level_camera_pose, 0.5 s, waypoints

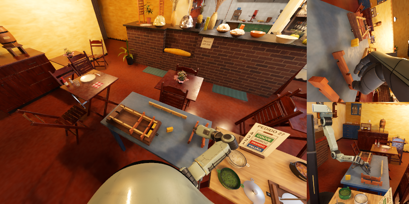R 385 780 409, 27 81 53, -88 -1 47, 22, tips 19 36 148, 30 76 150, 8 77 150, -14 48 79. Base. Head -7 46. Camera 887, 0 72 69, 100 0 0
R596695352527581553412499547022t500500500i500500500m500500500r500500500 B500500500 E500500

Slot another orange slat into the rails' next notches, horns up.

R612704349528581552412500547022
